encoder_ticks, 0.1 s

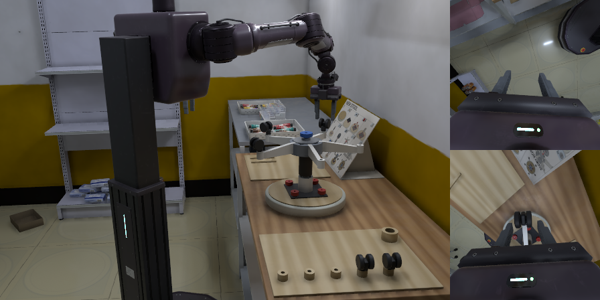R joints 97 27 -114 56 -74 16 108, 627 -263 291, 2 0 -100, 21 -98 1, 52. L joints 104 56 -128 79 -65 13 -135, 521 418 251, 0 0 -100, -93 -37 0, 59. Torso joints 852. Base. Camera -869 -1112 693, 70 65 -30, 68 -74 -3
3148,2358,748,2683,1202,2229,3272,52,3234,2680,593,2945,1303,2191,515,59,852,0,0,2048

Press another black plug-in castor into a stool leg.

3240,2431,681,2813,1215,2263,3207,52,3235,2681,593,2948,1303,2189,517,59,853,0,0,2048
